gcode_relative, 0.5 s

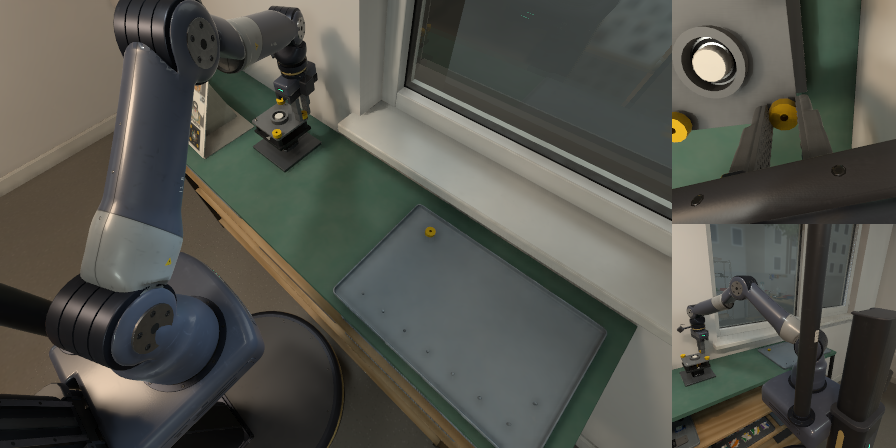R 612 281 122, 0 0 -100, 99 17 0, 23. Base. Camera 208 -304 691, 32 40 -86, 70 -71 -7

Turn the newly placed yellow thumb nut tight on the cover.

G91 G1 X0.7 Y0.1 Z-0.1 A-0.1 B-0.3 C-54.7 S15.1
